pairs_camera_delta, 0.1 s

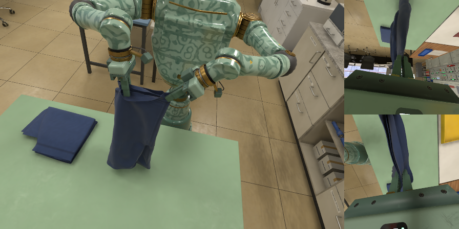R -149 -77 705, 0 77 64, -13 64 -76, 7. L -7 -59 694, -78 40 48, -14 64 -76, 4. Base. Camera 1756, 14 -66 -74

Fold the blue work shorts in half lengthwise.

R: position x=-6 y=+8 z=-8 rotation rx=-2.1 ry=-0.7 rz=+0.2 | L: position x=-4 y=+8 z=-8 rotation rx=-2.7 ry=-0.2 rz=-1.4 grip=-4
